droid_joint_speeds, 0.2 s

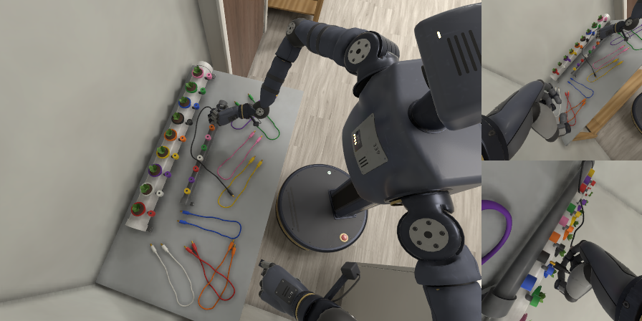R joints 35 57 -88 93 -55 -60 48, 550 -377 101, 71 -68 -17, 69 72 0, 1, tips 18 35 106, 19 57 107, 6 45 63, -10 43 56, -22 42 51. L joints 55 93 -39 134 100 -63 4, 381 282 401, 0 0 -100, -77 64 0, 11, tips 17 -29 106, 17 -66 108, 6 -43 74, -10 -40 66, -22 -39 60. Torso joints 781. Base. Camera 429 223 1106, 2 -33 -94, -99 11 -5

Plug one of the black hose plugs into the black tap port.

[-0.03, -0.06, 0.00, -0.09, -0.05, 0.00, 0.05, 1.00, 0.000, 0.000, 0.000, 0.000, 0.000, 0.000, 0.000, 0.000, 0.000, 0.000, 0.000, 0.000, 0.000, 0.000, 0.000, 0.00, 0.00, 0.00, 0.00, 0.00, 0.00, 0.00, 0.88, 0.000, 0.000, 0.000, 0.000, 0.000, 0.000, 0.000, 0.000, 0.000, 0.000, 0.000, 0.000, 0.000, 0.000, 0.000, 0.000, 0.000, 0.000, 0.00]
